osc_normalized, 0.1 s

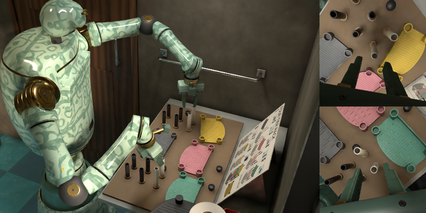R 451 -168 168, 27 26 -93, 69 -73 0, 40. L 559 206 171, 1 1 -100, 97 23 1, 40. Base. Camera 552 -1130 1114, -8 81 -59, 99 11 2

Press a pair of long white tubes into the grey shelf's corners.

[0.000, -0.001, -0.044, 0.000, 0.000, 0.000, 0.27, -0.003, -0.001, -0.037, 0.000, 0.000, 0.000, 0.27, 0.000, 0.000, 0.000]
